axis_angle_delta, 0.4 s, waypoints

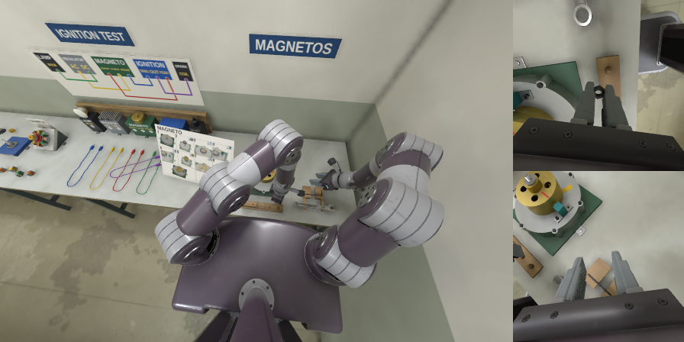R 424 -240 935, 39 47 -79, 76 -65 -1, 41. L 319 -66 878, 0 0 -100, -95 32 0, 16. Base. Camera 8 5 1687, 49 6 -87, 11 -99 0

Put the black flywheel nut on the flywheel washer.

right position: 0.0 0.0 0.0
left position: 7.3 3.5 5.2; rotation: 0.01 0.01 1.00 25.0; gripper: 0.0
